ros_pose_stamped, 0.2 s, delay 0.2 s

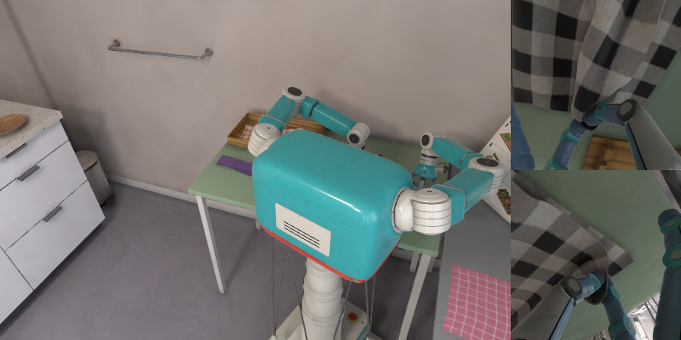R 447 -133 34, -41 -9 -91, -89 -18 42, 0, tips 0 2 122, 76 0 122, 0 9 128, -75 0 122. L 390 114 38, 0 0 -100, -22 -98 0, 0, tips 0 -5 113, 99 0 106, 0 -17 119, -96 0 108. Base. Camera -736 -462 1095, 55 56 -62, 66 -75 -9
right_pose: {position: {x: 0.4473, y: -0.1335, z: 0.0337}, orientation: {x: 0.757, y: -0.617, z: -0.134, w: 0.169}}
right_gripper: {position: 0.0000}
right_thumb: {thumb_x: 0.0000, thumb_y: 0.0021, thumb_z: 0.1223}
right_index: {index_x: 0.0756, index_y: 0.0000, index_z: 0.1217}
right_middle: {middle_x: 0.0000, middle_y: 0.0086, middle_z: 0.1279}
right_ring: {ring_x: -0.0754, ring_y: 0.0000, ring_z: 0.1220}
left_pose: {position: {x: 0.3904, y: 0.1138, z: 0.0383}, orientation: {x: 0.994, y: -0.109, z: -0.001, w: 0.001}}
left_gripper: {position: 0.0000}
left_thumb: {thumb_x: 0.0000, thumb_y: -0.0051, thumb_z: 0.1132}
left_index: {index_x: 0.0987, index_y: 0.0000, index_z: 0.1061}
left_middle: {middle_x: 0.0000, middle_y: -0.0172, middle_z: 0.1192}
left_ring: {ring_x: -0.0959, ring_y: 0.0000, ring_z: 0.1083}
base: {forward: 0.0000, left: 0.0000, turn_left: 0.000}

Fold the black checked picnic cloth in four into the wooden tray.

right_pose: {position: {x: 0.4363, y: -0.1370, z: 0.0268}, orientation: {x: 0.755, y: -0.610, z: -0.146, w: 0.190}}
right_thumb: {thumb_x: 0.0000, thumb_y: 0.0232, thumb_z: 0.1054}
right_middle: {middle_x: 0.0000, middle_y: -0.0326, middle_z: 0.0950}
left_pose: {position: {x: 0.3905, y: 0.1138, z: 0.0384}, orientation: {x: 0.994, y: -0.109, z: -0.001, w: 0.002}}
left_thumb: {thumb_x: 0.0000, thumb_y: -0.0080, thumb_z: 0.1110}
left_index: {index_x: 0.0979, index_y: 0.0000, index_z: 0.1069}
left_middle: {middle_x: 0.0000, middle_y: -0.0069, middle_z: 0.1139}
left_ring: {ring_x: -0.0961, ring_y: 0.0000, ring_z: 0.1081}
